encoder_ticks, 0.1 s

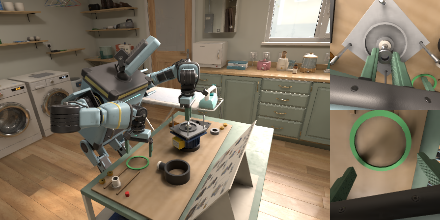R joints 146 48 -116 134 99 -77 -26, 368 -208 56, -3 -6 -100, -96 -27 4, 107. L joints 143 10 -97 78 112 -92 76, 529 14 187, 0 1 -100, 16 -99 -1, 22. Torso joints 361. Base. Camera 931 -845 633, -49 78 -39, 86 52 -5
3713,2598,723,3573,3174,1169,1755,107,3673,2164,939,2936,3320,999,2910,22,361,0,0,2048

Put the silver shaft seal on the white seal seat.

3713,2598,723,3573,3174,1169,1755,107,3669,2166,938,2941,3317,1004,2913,12,361,0,0,2048
